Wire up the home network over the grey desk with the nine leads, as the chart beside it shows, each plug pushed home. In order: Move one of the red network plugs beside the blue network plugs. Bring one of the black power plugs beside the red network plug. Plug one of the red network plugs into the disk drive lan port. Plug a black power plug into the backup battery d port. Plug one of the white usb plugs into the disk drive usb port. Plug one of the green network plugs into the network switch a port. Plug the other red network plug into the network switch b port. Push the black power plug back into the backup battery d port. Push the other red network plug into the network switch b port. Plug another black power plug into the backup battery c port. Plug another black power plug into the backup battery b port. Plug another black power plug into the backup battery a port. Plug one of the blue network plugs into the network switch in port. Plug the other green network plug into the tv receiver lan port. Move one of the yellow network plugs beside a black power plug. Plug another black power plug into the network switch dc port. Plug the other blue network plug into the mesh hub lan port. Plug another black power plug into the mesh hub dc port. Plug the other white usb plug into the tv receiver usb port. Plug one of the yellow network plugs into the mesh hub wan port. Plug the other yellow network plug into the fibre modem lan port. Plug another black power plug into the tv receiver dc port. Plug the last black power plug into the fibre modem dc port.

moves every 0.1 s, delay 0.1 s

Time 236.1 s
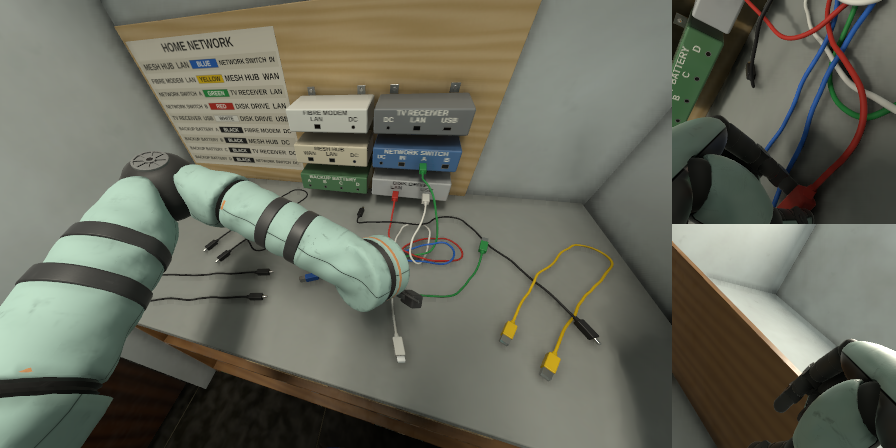C545 R575473306489491599453413487016t513520605i512560605m505536562e594567266 L497601313474597502494500400005t511473604i513448605m506463555e438539312 E517527

Lt501502500i500498500
Lt501506500i500494500m500500502
Lt501506500m500502503
Lm500500506
hold
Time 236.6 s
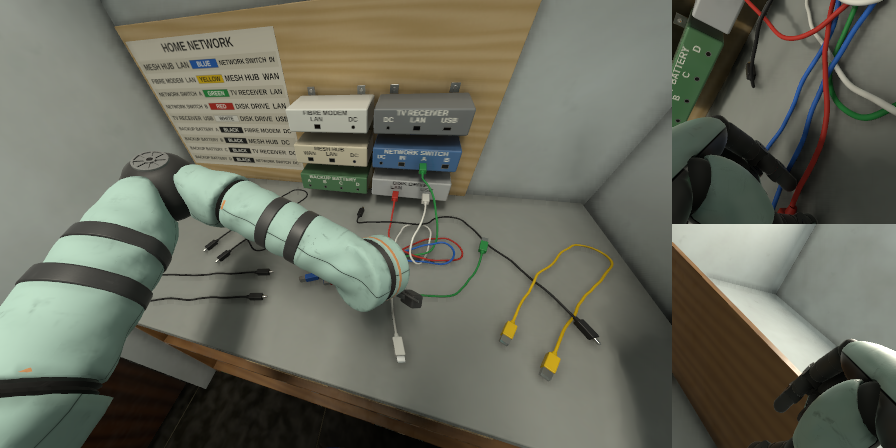C545 R575473306489491599453413487016t513520605i512560605m505536562e594567266 L497601313474597502494500400013t512478604i513443605m506464557e438539312 E517527

hold
Lm499500502
L499493499
L499484499
L500479499
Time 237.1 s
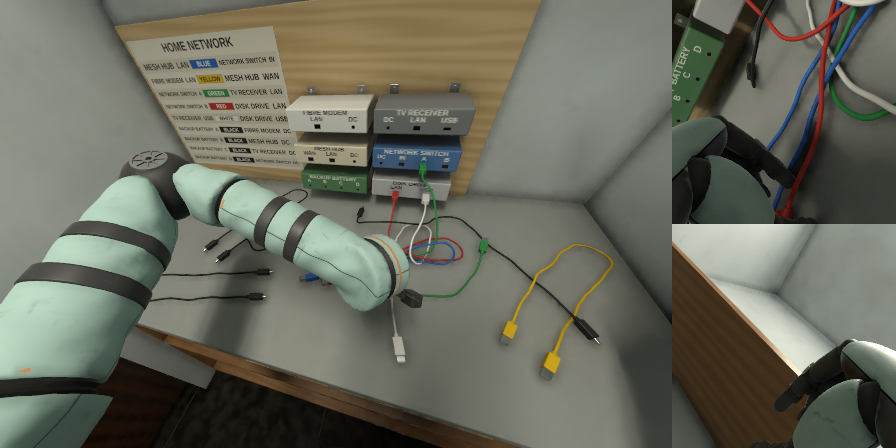C545 R575473306489491599453413487016t513520605i512560605m505536562e594567266 L497600313474597502494500400015t512480604i513441605m505464562e438538312 E517527

L500479499e498491498
L499484499
L499493499
hold
hold
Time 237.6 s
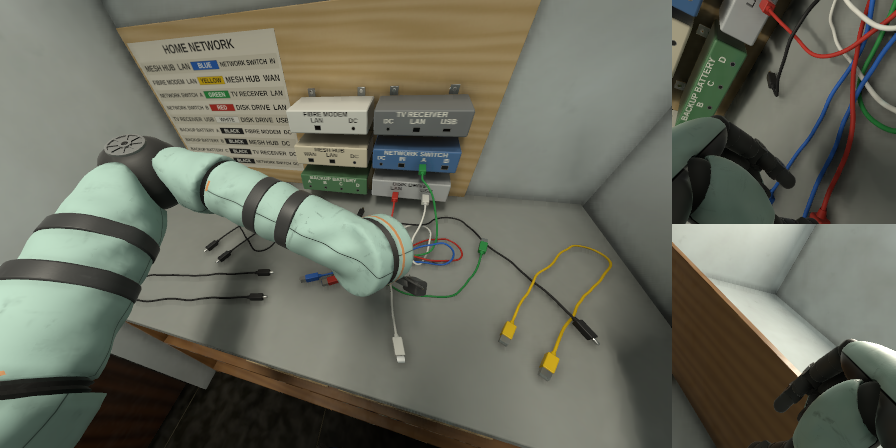C544 R576473306489490599453413486016t513520605i512560605m505536562e594568266 L497592313474597502494500400015t512480604i513441605m505464562e437533311 E517527

L500495501500504502500
L500491503500510503500
L501487505501516504500
L501484507502520506500
L502483509502523506500
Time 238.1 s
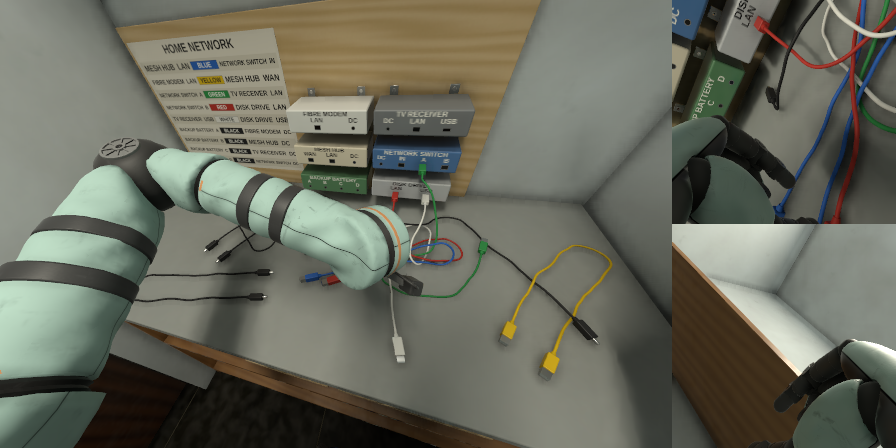C544 R576473306489491599453413486016t513520605i512560605m505536562e594568266 L497589315471595506479500402015t512480604i513441605m505464562e435534311 E517527

L502484511502525506500e483524501
L502488514504526506500
L502492517505525506500
L503496519505525506500
L503498521506526505500
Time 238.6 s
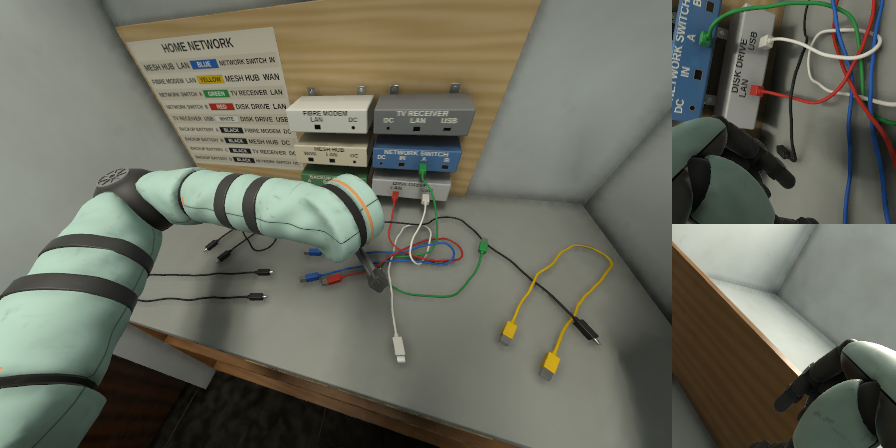C544 R575473306489491599453413487016t513520605i512560605m505536562e594567266 L499582323467591527437500422015t512480604i513441605m505464562e426544311 E517527

L502499522506525504500
L502500521506525504500
L503500521507526503500
L502500522507526502500
L502500522507526501500
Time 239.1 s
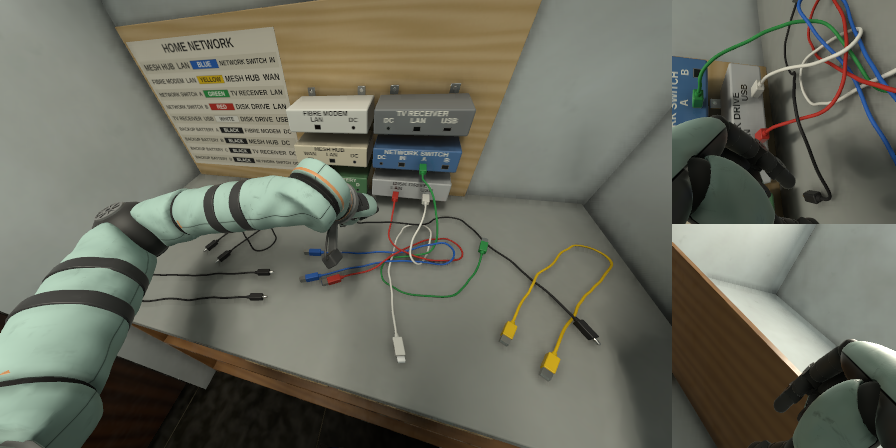C544 R575473306489491599453413487016t513520605i512560605m505536562e594567266 L501582337478584550408499461015t512480604i513441605m505464562e417556308 E517527

L502500522508526501500
L502502521508525500500
L501504519507525499500
L501507518507526499500
L501509518508525498500
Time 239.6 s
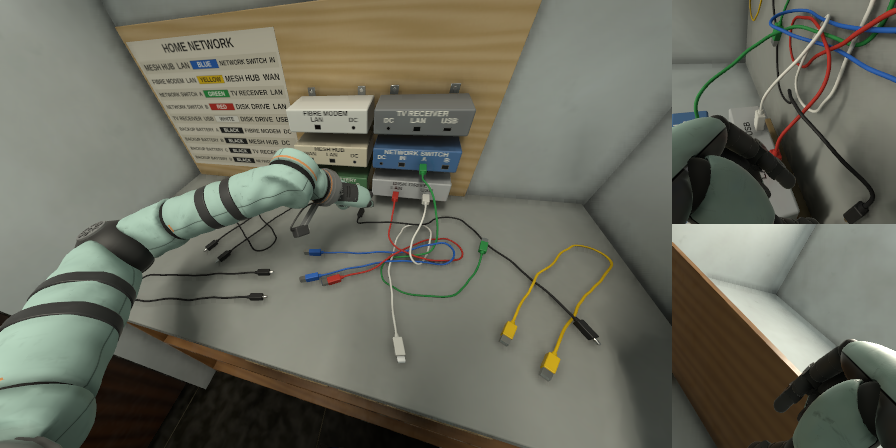C544 R575473306489491599453413487016t513520605i512560605m505536562e595567266 L503583349506575565400499509015t512480604i513441605m505464562e409560304 E517527

L502513520507519498500
L504518521504513498500
L505517517502507499500
L503513511
L501506505
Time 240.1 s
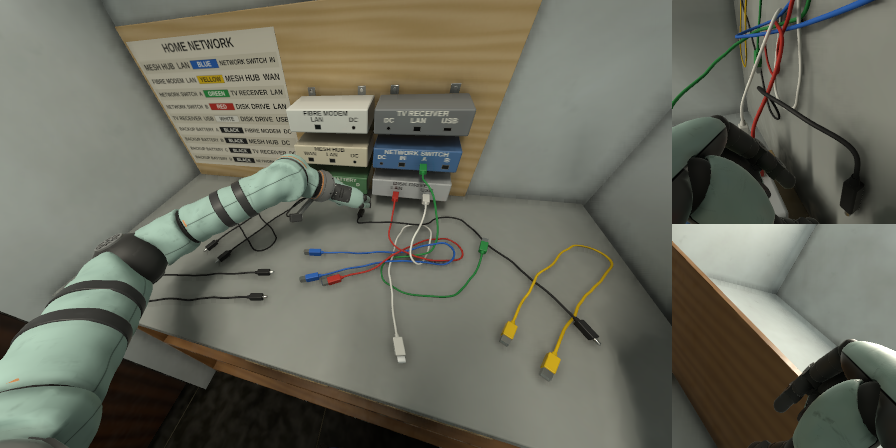C545 R575473306489491599453413487016t513520605i512560605m505536562e595567266 L506591361529569566408500540015t512480604i513441605m505464562e411567304 E517527

L500500500501500500500
hold
hold
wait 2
L501498499
hold
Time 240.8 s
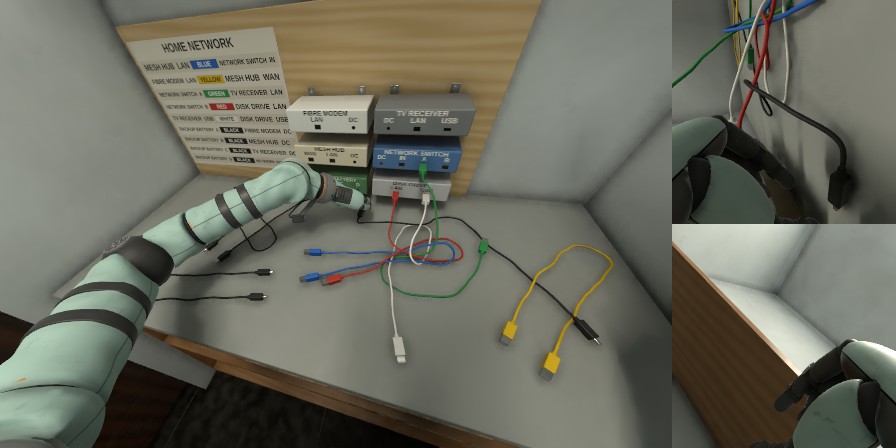C544 R575473306489491599453413487016t513520605i512560605m505536562e594567266 L506593362529568567408500540015t512480604i513441605m505464562e412569304 E517527

hold
hold
L500508498500498500500
L501517497500496500500
L501518498500497500500
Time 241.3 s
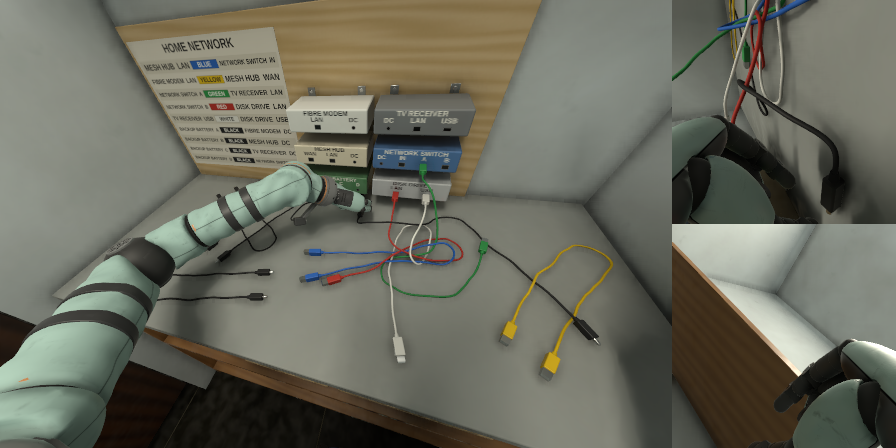C544 R575473306489491599453413487016t513520605i512560605m505536562e595567266 L507596362528568567407500538015t512480604i513441605m505464562e413569304 E517527

L500514499
L499507499
L500501498
hold
hold
L500498499500499499500t501497500i500503500
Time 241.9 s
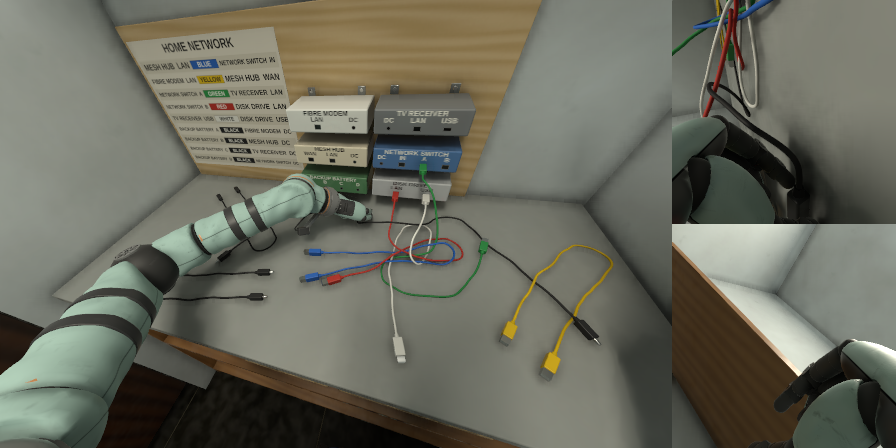C544 R575473306489491599453413487016t513520605i512560605m505536562e595567266 L507602362526568568407500536015t512480604i513441605m505464562e413573303 E517527

L500498500t501495500i500505500
L500498500501499500500
L500498499t500496500i500505500
Lt500496500i500505500
Lt500496500i500505500
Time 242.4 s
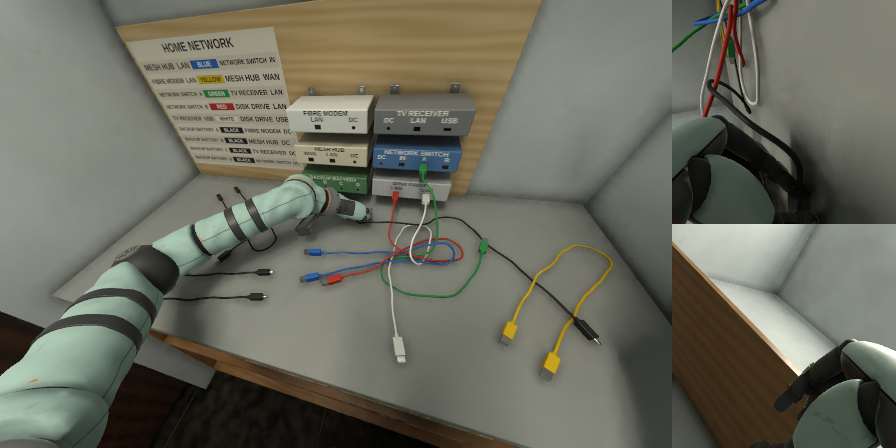C544 R575473306489491599453413487016t513520605i512560605m505536562e595567266 L507602362526568569406500535008t513475604i513446605m505464562e413573303 E517527

Lt500496500i500506500
L499497499t500496500i501506500
L499489499t500498499i500504498
L499478497t500493498i501507497m500500498
L497468491500499500500t501489496i502510496m501500497
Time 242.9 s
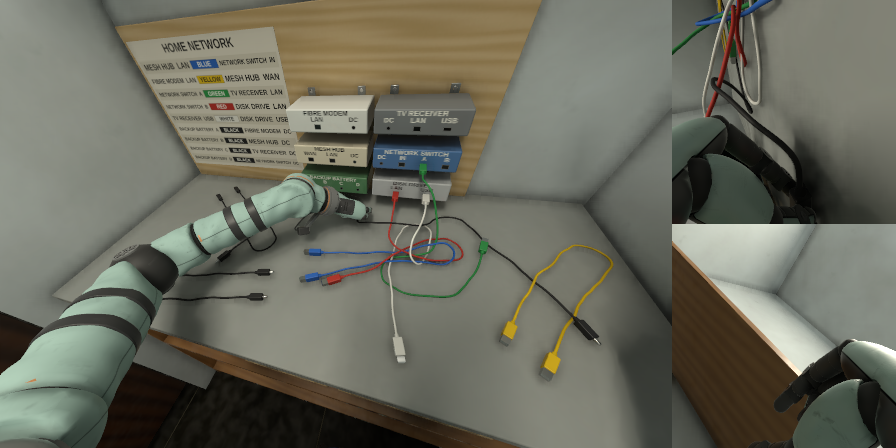C545 R575473306489491599453413487016t513520605i512560605m505536562e595567266 L507600362526568569406500535003t513473605i513451606m505464562e413572303 E517527

L494462483500497500500
L489463475500495500500t501489496m500500497
L487469470500495500500t501490497i501511496m500500497
L490484479500496500500
L494499493499497500500m500500497
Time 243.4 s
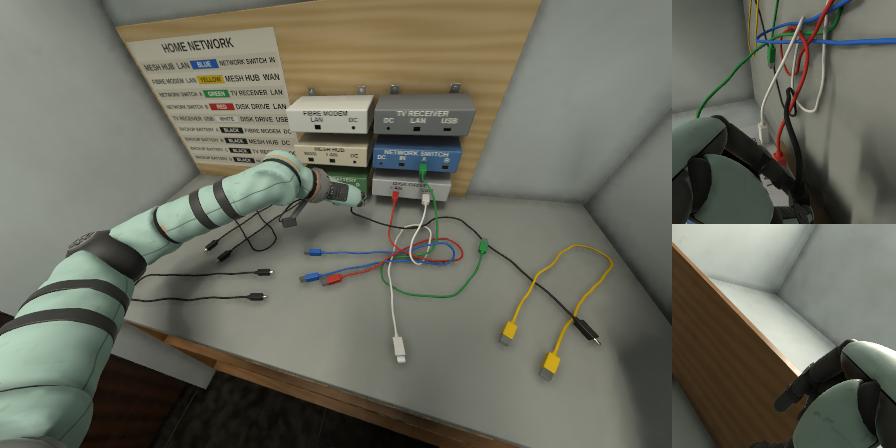C544 R575473306489490599453413486016t513520605i512560605m505536562e595567266 L502582352521568571404500529001t512471604i514451605m505464558e405562302 E517527

L499508505
L503511512
L504511513t502490497m500500498
L503509510
L502504505
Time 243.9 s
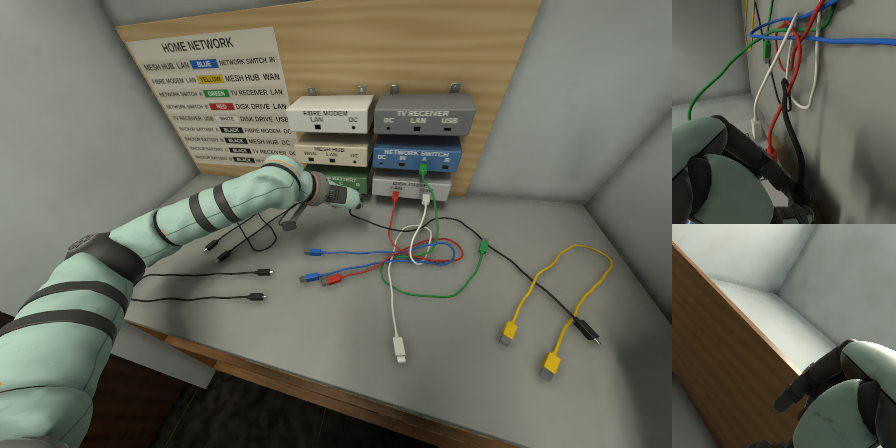C545 R575473306489491599453413487016t513520605i512560605m505536562e595567266 L502586355519568570404500526001t512471604i513451605m505463555e405564302 E517527

Lm500499499
hold
hold
hold
L500498503501500500500
